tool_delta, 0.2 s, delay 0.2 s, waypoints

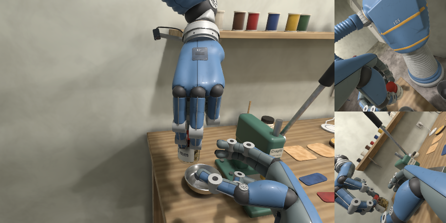R 124 300 387, -83 0 55, 55 1 83, 94, tips 26 15 198, 42 135 200, 11 135 199, -19 64 106. L 60 244 426, 7 100 -1, 12 0 99, 36, tips 28 -42 198, 42 -105 200, 11 -105 199, -19 -69 90. Camera 480, 1 40 92, 100 -2 0

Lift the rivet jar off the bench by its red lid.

R500500532500499500490t500505500i500495500m500495500r500500500 L500501499500500499485t504469491i498515496m499515494r500500500
